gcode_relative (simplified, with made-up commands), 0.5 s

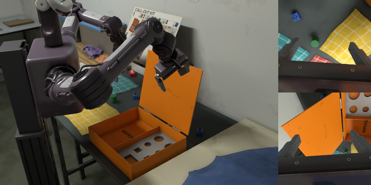R 496 -203 1150, 31 45 -83, -86 -24 -45, 110. L 344 285 981, -1 0 -100, -57 -82 1, 110. Base. Camera 175 -1244 1646, 15 88 -45, 98 -20 -6

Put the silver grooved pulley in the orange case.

T1 G91 G1 X3.7 Y-8.8 Z18.0 A-5.8 B-4.4 C3.6 S110.0
